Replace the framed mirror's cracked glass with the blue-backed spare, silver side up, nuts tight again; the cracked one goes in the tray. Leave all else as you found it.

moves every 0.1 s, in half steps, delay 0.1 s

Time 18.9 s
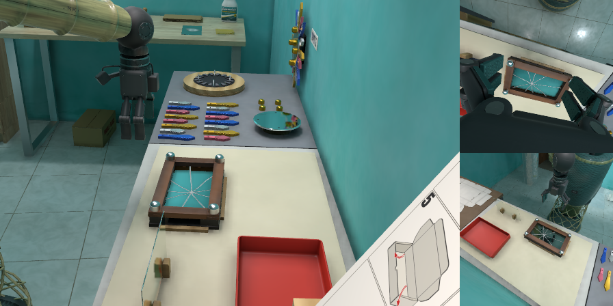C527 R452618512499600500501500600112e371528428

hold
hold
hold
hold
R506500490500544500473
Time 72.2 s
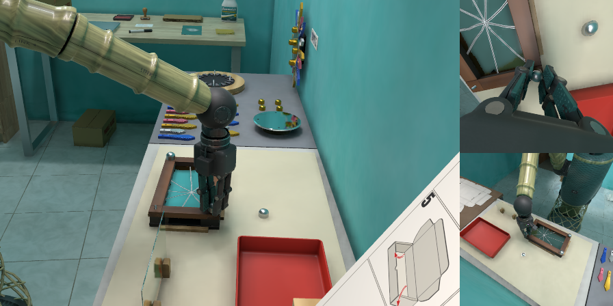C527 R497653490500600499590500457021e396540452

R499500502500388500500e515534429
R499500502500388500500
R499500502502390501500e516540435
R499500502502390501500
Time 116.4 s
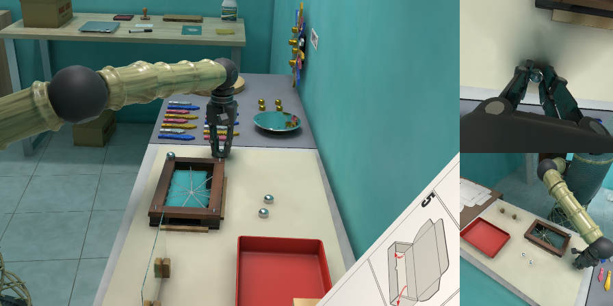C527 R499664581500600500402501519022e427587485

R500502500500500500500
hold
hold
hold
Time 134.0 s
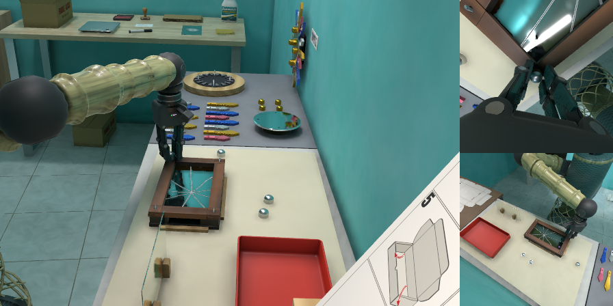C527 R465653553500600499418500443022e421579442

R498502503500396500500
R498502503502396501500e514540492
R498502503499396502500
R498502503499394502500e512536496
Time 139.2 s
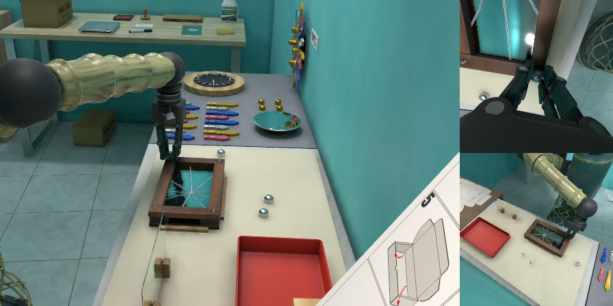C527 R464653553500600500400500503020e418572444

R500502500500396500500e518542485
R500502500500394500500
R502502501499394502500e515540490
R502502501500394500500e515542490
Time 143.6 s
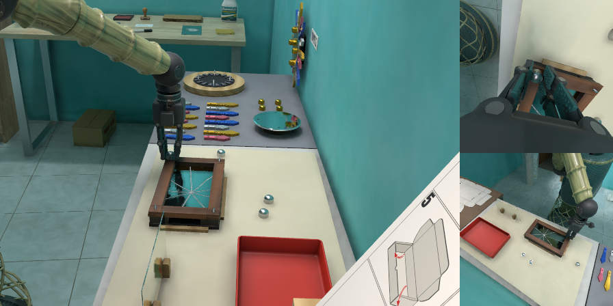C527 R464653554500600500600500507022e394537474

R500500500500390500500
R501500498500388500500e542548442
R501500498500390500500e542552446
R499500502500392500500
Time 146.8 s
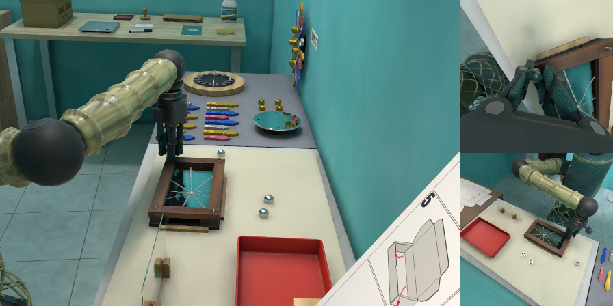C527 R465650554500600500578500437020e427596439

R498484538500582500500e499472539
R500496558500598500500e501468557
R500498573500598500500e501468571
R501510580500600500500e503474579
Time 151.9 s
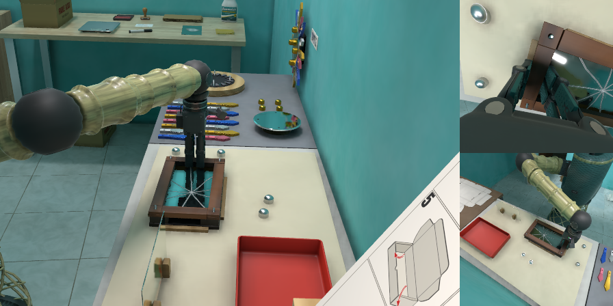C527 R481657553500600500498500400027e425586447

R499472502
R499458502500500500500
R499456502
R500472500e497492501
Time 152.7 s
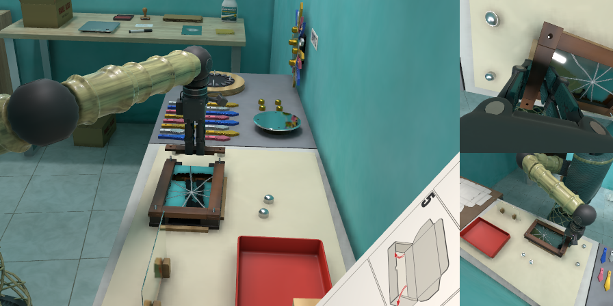C527 R481648553500600500498500400027e424582447

R502494536
R501508557
R502528567e517518561
R502552558e518530551
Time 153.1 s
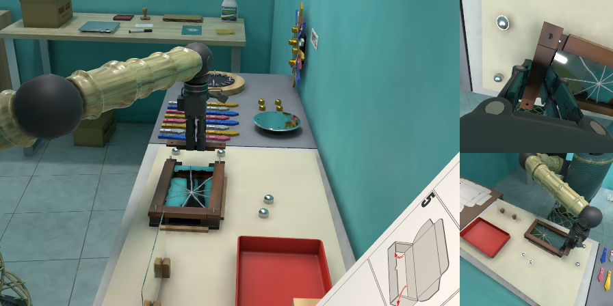C527 R482647559500600500498500400027e425582454

R502566543e517534538
R500558523e514530520
R500542507
R498524499
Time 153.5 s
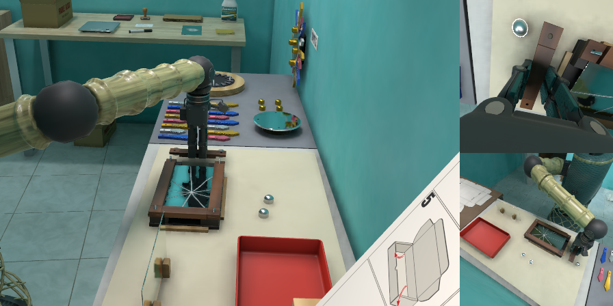C527 R482660570500600500498500400027e428588463

R498512499500500500516
R500504500
hold
hold
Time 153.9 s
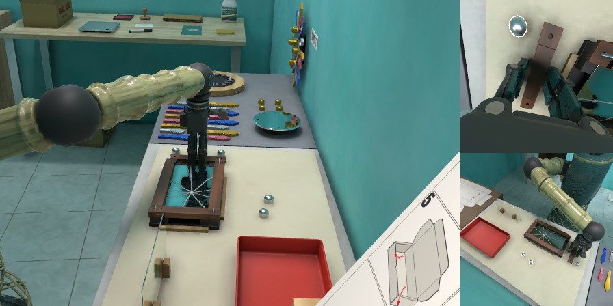C527 R482664570500600500498500400044e429590463

hold
hold
R500482500
R500462500
R497446501e493480500
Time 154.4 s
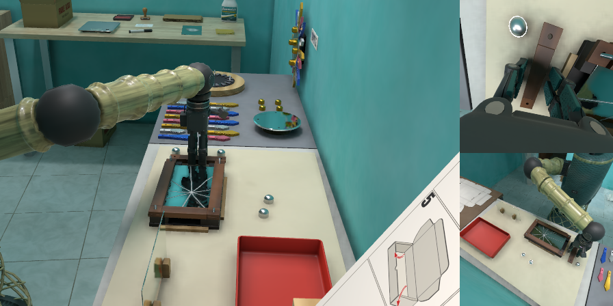C527 R482663570500600500498500400043e429589463

R498442496e491480495
R500450472e489478475
R499462443e486478450
R497480412e485486421
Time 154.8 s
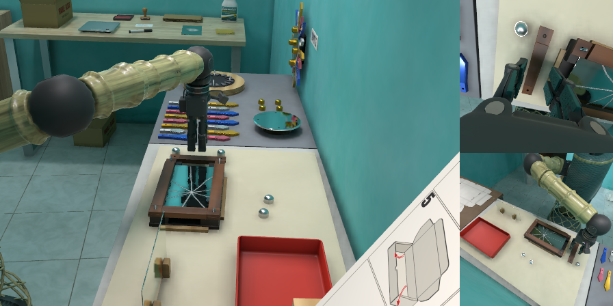C527 R482651568500600500498500400043e427584461

R498494391e481494400
R498498384e477498395
R496500383e475502398
R496500383e470504400
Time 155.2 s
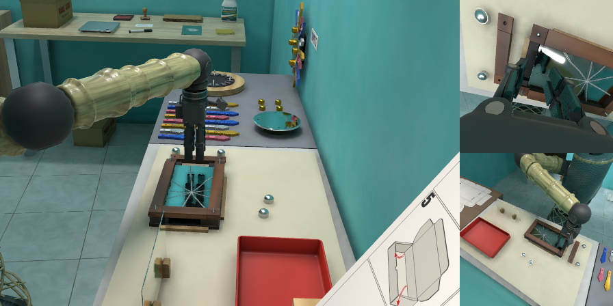C527 R481649546500600500498500400043e422582441

R498500384e466504405
R497500381e462506404
R496498383e461508411
R497498386e459510414
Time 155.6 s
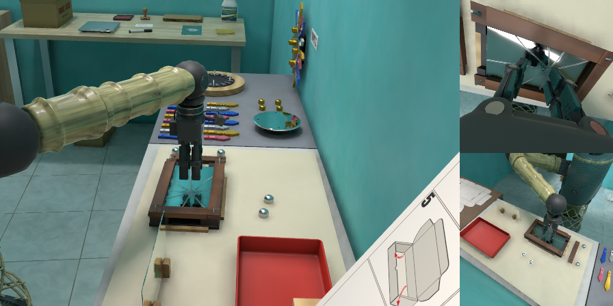C527 R481649519500600500498500400043e415583418

R499498390e457510420
R498500407e462510435
R497500432e472510453
R498500464
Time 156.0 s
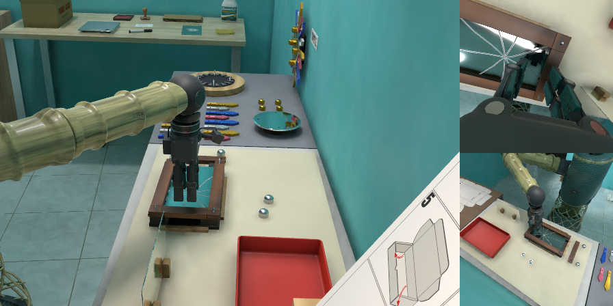C527 R480648496500600501498501400043e405585401

hold
hold
hold
hold
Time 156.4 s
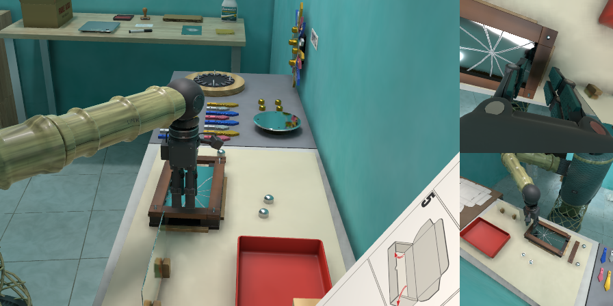C527 R480649491500600500498500400043e403586397

R500516500
R500532500
R500538500500502500500
R499534502
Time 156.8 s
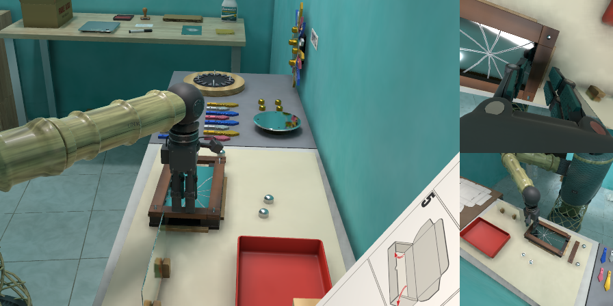C527 R480652491500600500498500400043e404587397

R499520502
hold
hold
R499498502500500500479
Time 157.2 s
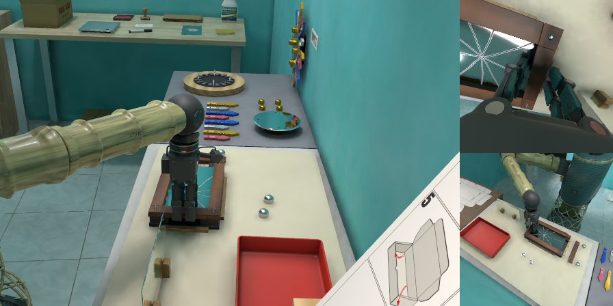C527 R480657491500600500497500400043e404589397

hold
hold
hold
hold
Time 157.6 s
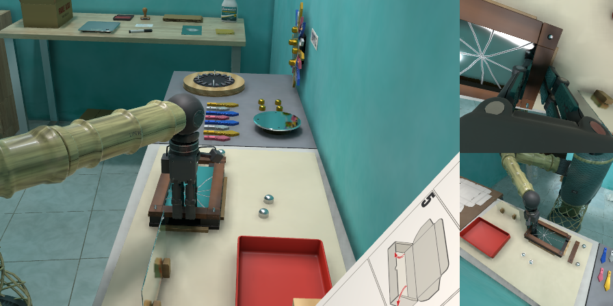C527 R480657491500600500497500400027e404589397

hold
R499492502
R499480502e498498499
R499464502e497494501
R499454502
R499462502
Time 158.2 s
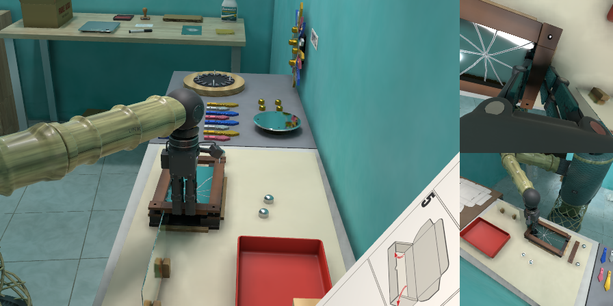C527 R480653491500600500497500400027e404588397

R500482500
hold
hold
hold
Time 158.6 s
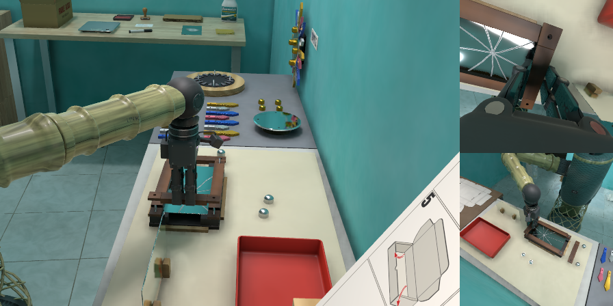C527 R480648491500600500497500400027e403586398

R524494498
R553492494
R577496493e529510534
R595498490e537518543
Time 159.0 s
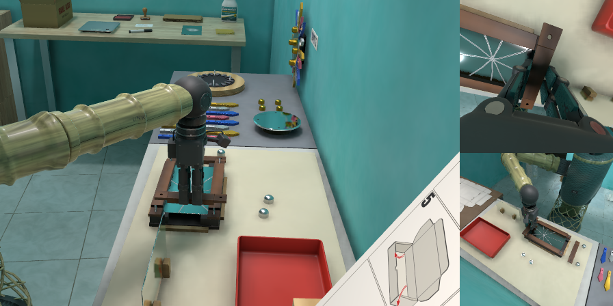C527 R486647490499600500497500400027e405585400

R603500488e539516552
R603500488e540516557
R605498489e541516564
R601502488e541520567
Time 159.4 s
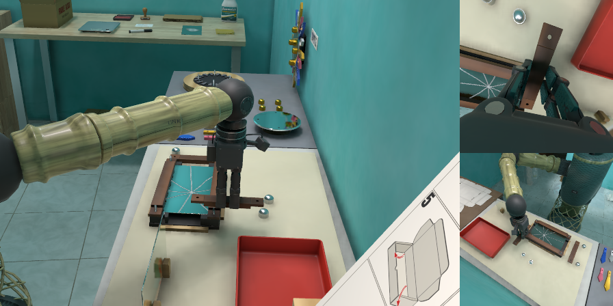C527 R507647487499600500497500400027e414589412

R585524491e536528557
R561548495e527532540
R533554496e517530518
R511550497
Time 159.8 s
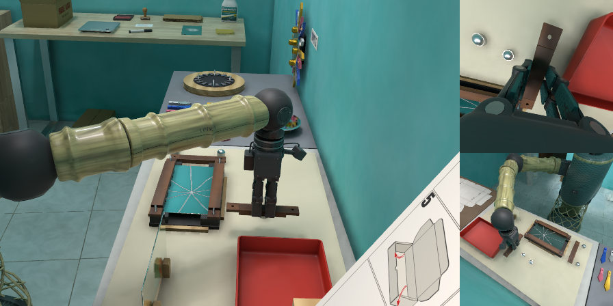C527 R526652485499600500497500400027e422595424

R500542500
R499536502
R499526502
R500512500500500500516
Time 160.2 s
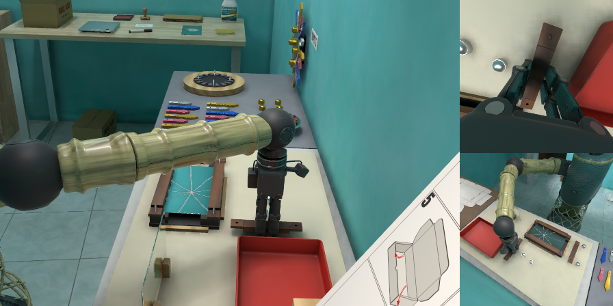C527 R527662485500600500497500400027e423600424

hold
hold
hold
hold
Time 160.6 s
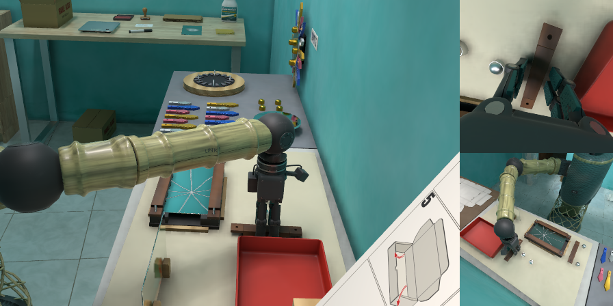C527 R527664485500600500497500400044e423600424

hold
R499482502
R499464502
R499448502e495482504
R495442501500504500500e495480501
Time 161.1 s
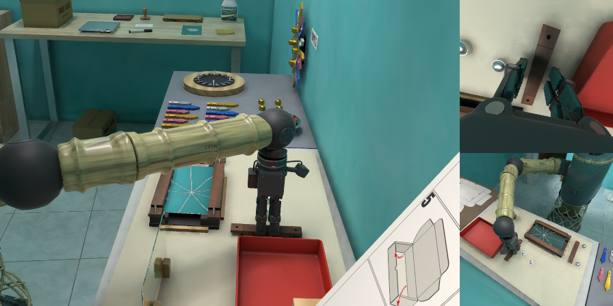C527 R527660485500600500497500400043e423598424

R473450509500528500500e486470489
R445462521500554500500e476462474
R416478531500568500500e468462457
R395492539500570500500e462460451
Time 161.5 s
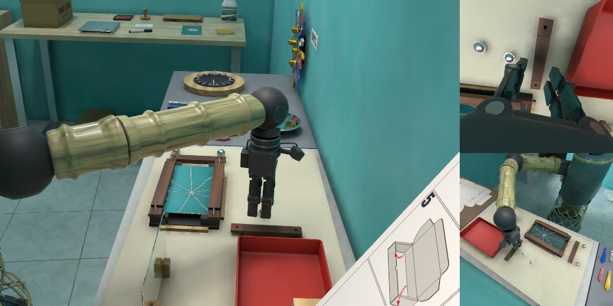C527 R523650487500600500482500402043e420592422

R386500541502568501500e459460452
R386500541502568501500e462460463
R386500541501568503500e464460471
R385500543501568503500e467460478
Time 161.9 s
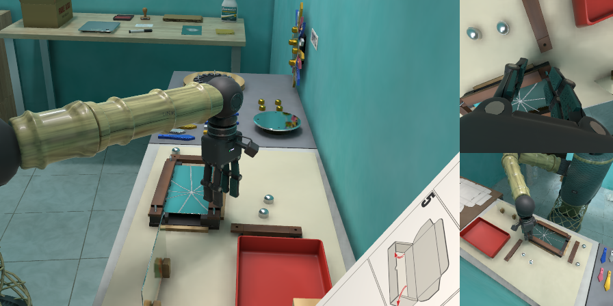C527 R498648496501600500430501428043e411583411

R387500544502568501500e467456485
R391500541502568501500e468456490
R408500536502568504500e473460498
R433500525501562503500e479466504
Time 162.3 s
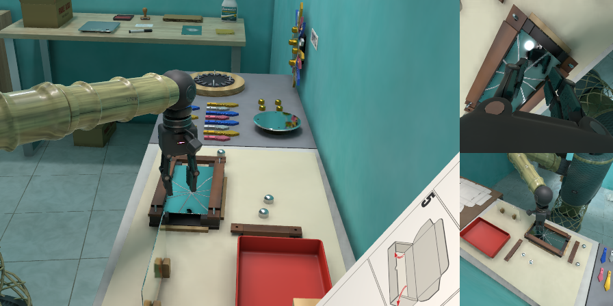C527 R473648505501600500404501473043e403573407

R463502515501540503500
R488500504
hold
hold
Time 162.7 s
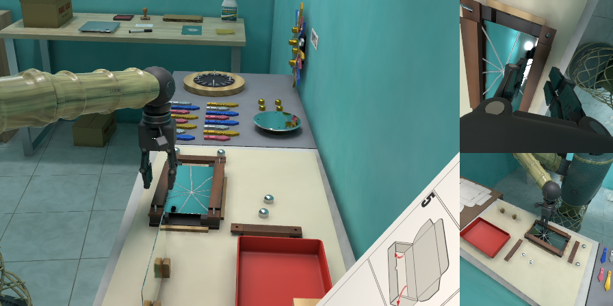C527 R463648508500600500400500503043e400568408

hold
hold
hold
R499516502
R499532502
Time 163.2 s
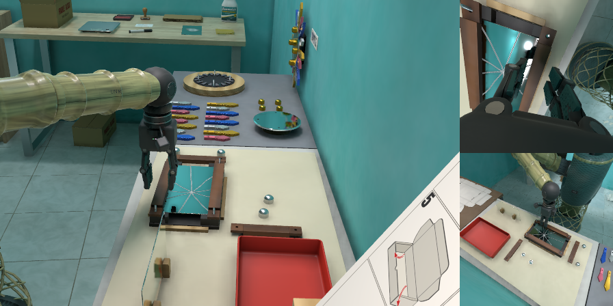C527 R464649508500600500400500502043e400568408

R500538500
R500534500
R499520502
hold
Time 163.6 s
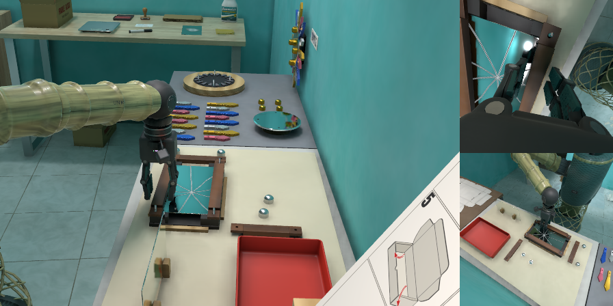C527 R463657508500600500400500502043e402570408

hold
R500500500500500500479
R500500500
hold
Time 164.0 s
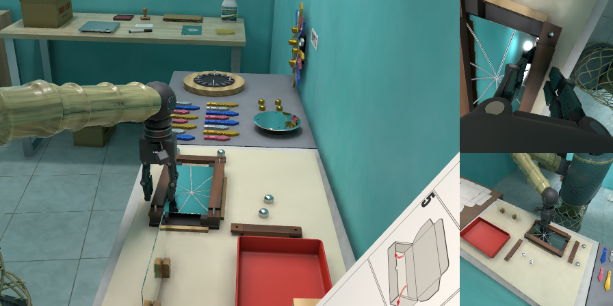C527 R463657508500600500400500502037e402570408

hold
R500498500
R500486500e498500496
R499472502e495494497
R499460502e490488497
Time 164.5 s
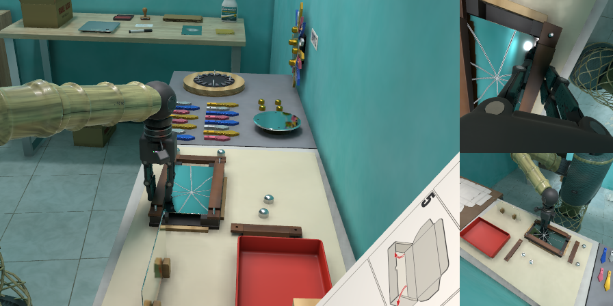C527 R463656508500600500400500502027e402570408

R499454502e489484498
R500470500
hold
hold
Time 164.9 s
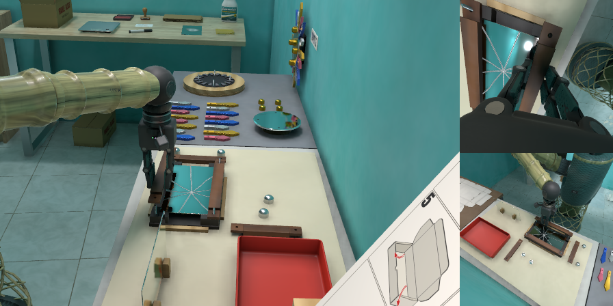C527 R463648508500600500400500502027e400568408

hold
R526494507
R558492512
R587496518e538516546
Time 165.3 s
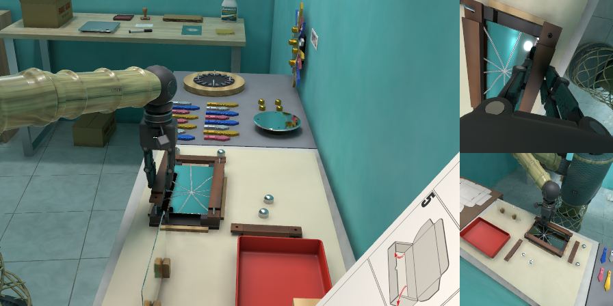C527 R465647509500600500400500502027e401568409

R606498522e547526557
R615498523e549526565
R614502525e548528571
R614514525e549536574
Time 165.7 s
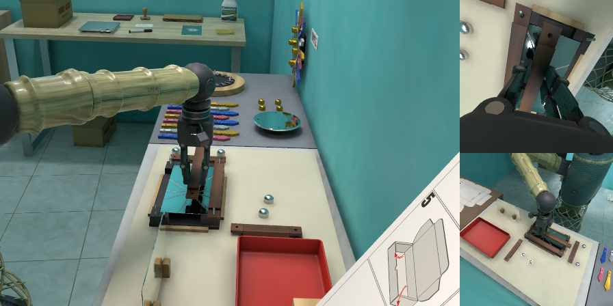C527 R488647513498600500400498502027e411573422

R612528524e549544577
R594550519e543548564
R571566515e536552548
R538558507
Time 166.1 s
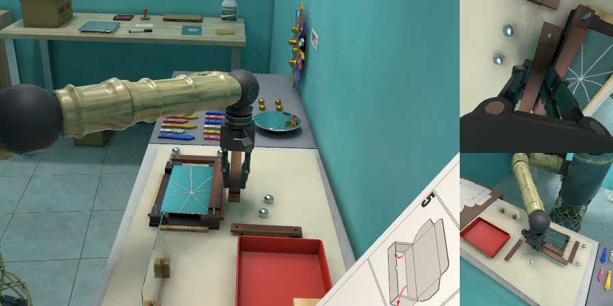C527 R511653518498600500400498502027e422582438

R512542503
R500522500
R498512499501500498516
R500506500
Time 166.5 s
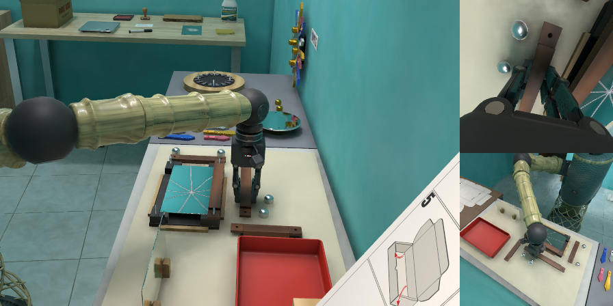C527 R516663519500600500400500502027e425588441

R499502502500500500500
hold
hold
hold
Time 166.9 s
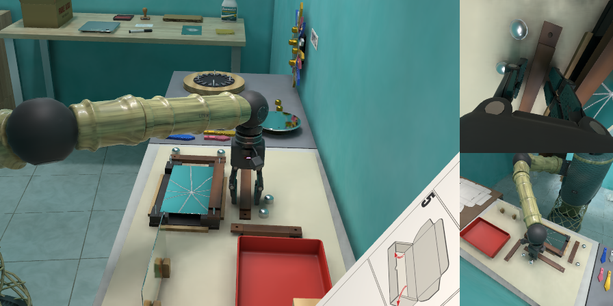C527 R516664519500600500400500502043e425588441

R498482499
R500462500
R499444502e493480503
R497438501e493480503
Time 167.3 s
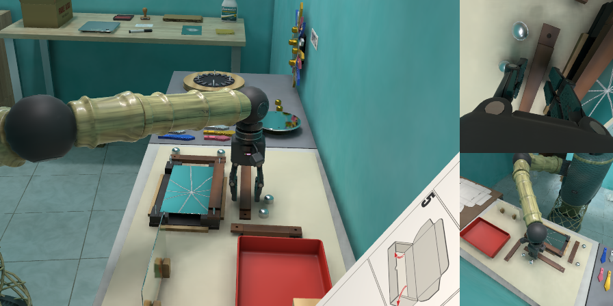C527 R516660519500600500400500502043e424586441

R500442500
R496450500499500497492
R477470503497500477500
R456490504498500457484e448438431
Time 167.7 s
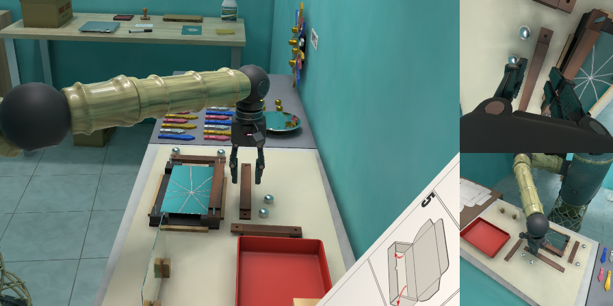C527 R515648519501600500400501502043e422581442

R428494503499500448500e437432419
R413498505500500451493e429426431
R403498509500500451500e428424449
R394498508499500448500e431426467
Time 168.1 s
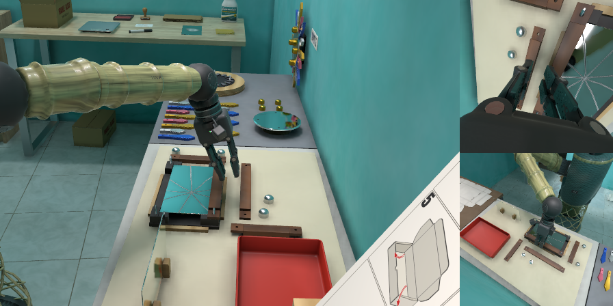C527 R502646519536593498407536502020e409566427

R390498508498500445500e438432483
R389498510498500445500e452446499
R392504509499500448500e472466511
R393512507498500445500e498482527
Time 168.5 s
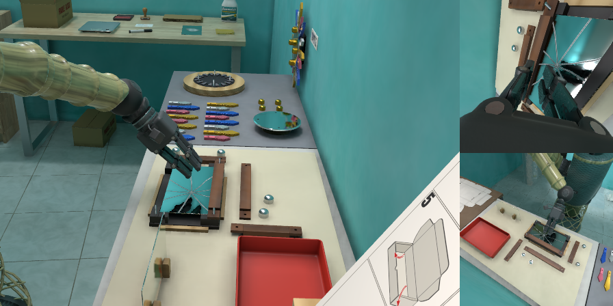C527 R478646521571570497430571501020e395551423

R407530507498500445500e531504554
R428554508498502445500e566532584
R457550509500500458500
R484526507500500481500
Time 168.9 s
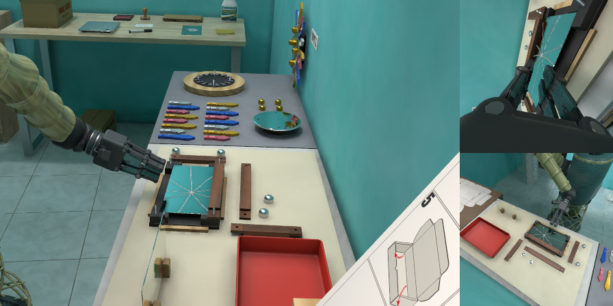C527 R457652522593536497464593501020e401552433

hold
R501500498
hold
hold
